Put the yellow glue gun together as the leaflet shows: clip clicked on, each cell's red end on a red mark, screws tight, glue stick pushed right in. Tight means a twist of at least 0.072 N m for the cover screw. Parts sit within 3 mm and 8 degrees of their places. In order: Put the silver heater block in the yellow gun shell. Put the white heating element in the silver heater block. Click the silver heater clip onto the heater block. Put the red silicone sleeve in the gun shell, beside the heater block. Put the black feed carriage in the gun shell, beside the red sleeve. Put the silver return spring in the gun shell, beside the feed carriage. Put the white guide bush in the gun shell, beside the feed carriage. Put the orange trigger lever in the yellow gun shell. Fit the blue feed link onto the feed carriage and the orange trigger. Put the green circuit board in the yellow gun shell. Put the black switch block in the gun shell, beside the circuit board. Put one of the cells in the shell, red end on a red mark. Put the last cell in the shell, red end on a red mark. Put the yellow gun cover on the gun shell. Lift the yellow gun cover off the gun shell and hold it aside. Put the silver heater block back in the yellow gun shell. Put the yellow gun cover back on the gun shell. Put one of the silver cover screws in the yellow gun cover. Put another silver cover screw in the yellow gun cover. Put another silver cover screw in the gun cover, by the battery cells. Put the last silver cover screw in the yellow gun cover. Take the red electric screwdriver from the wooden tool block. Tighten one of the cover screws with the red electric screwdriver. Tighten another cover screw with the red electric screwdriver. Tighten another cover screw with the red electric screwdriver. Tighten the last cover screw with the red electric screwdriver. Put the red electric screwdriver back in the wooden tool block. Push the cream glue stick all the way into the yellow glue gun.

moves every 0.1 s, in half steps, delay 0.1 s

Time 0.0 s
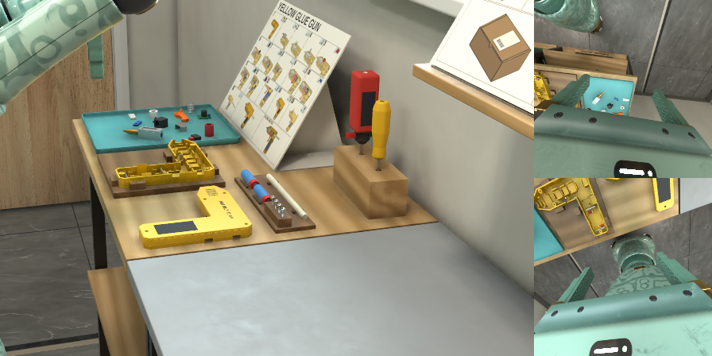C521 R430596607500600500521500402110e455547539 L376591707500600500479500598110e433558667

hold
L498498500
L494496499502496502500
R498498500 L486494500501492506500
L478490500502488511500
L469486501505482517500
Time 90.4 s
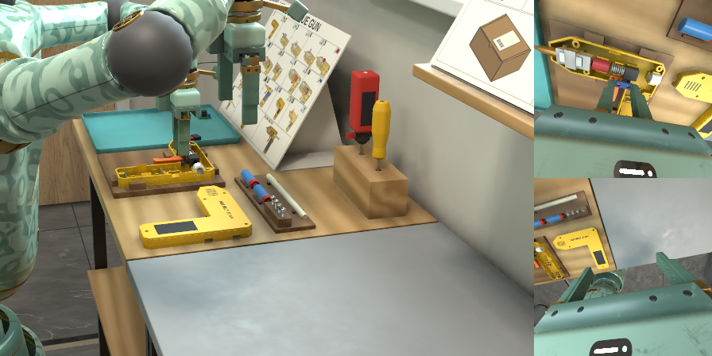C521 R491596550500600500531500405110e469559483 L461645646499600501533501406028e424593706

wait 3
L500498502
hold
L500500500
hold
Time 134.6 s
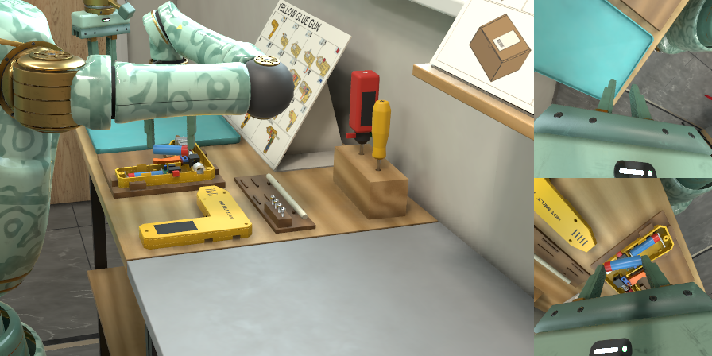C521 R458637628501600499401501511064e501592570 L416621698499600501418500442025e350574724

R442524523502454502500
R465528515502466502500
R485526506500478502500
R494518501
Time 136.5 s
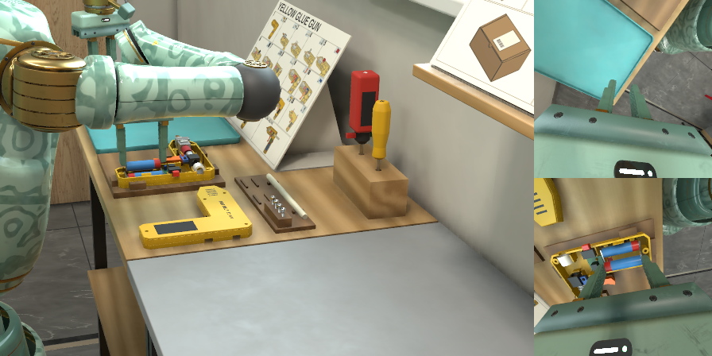C521 R444647633500600499405500470064e496596582 L416621698499600501418500442025e350574724

R500510500
R500508498
hold
R498502500
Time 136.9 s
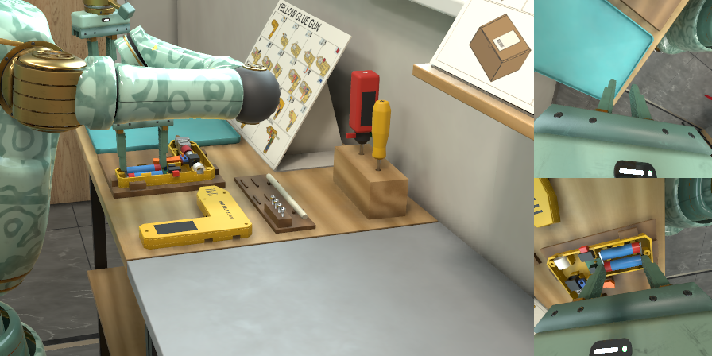C521 R444649633500600499405500470064e496598582 L416621698499600501418500442025e350574724

hold
hold
R500498500500500500505
R500498500500500500504
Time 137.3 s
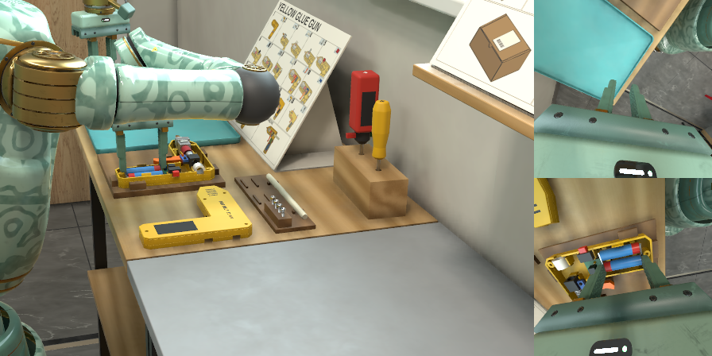C521 R444650633500600499405500470064e496598582 L416621698499600501418500442025e350574724

hold
hold
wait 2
R498484498
R501466496
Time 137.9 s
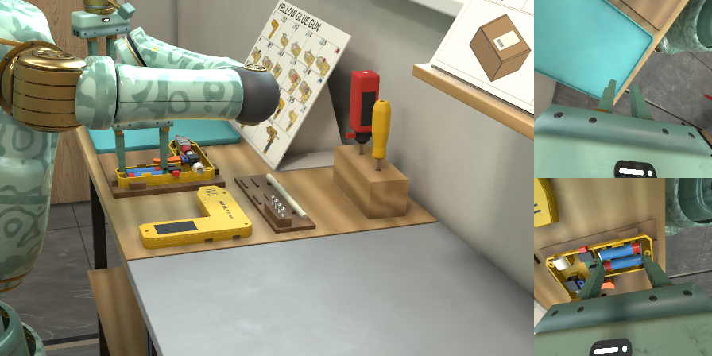C521 R444650633500600499405500470068e496598582 L416621698499600501418500442025e350574724

R517458481
R537458459500500500503
R556472440
R568490428
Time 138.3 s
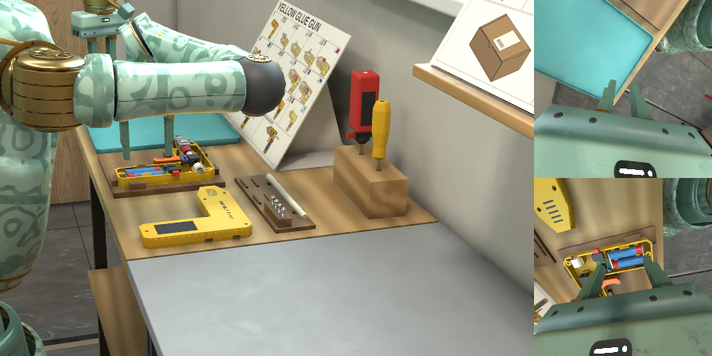C521 R449641629500600500405500470071e499592577 L416621698499600501418500442025e350574724

R574496421
R574498421e511498380
R573500423
R573502423
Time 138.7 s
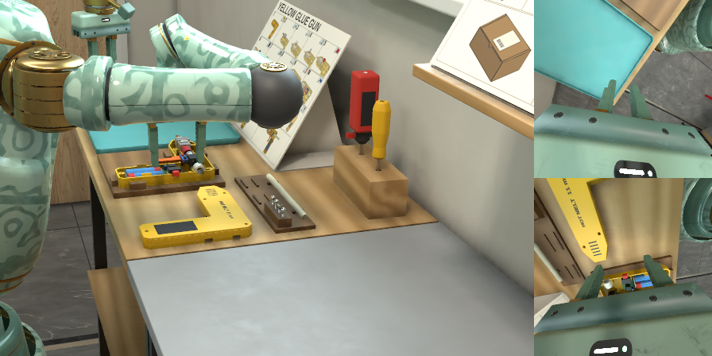C521 R463640615500600500405500470071e504590551 L416621698499600501418500442025e350574724

R568508428
R559514437500500500500
R544526453
R529536468
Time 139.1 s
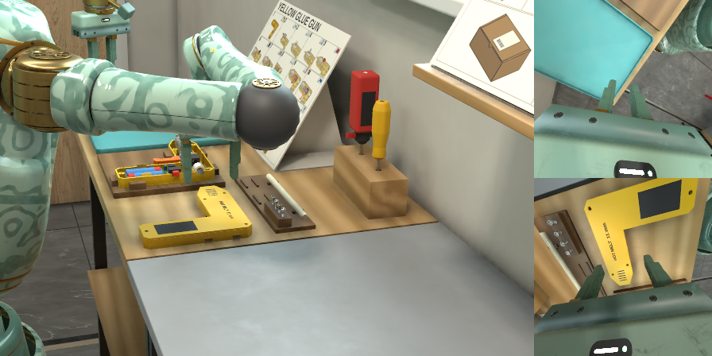C521 R480642597500600500405500470071e500590527 L416621698499600501418500442025e350574724

R515534484
R505524493
R502514498
R500508500
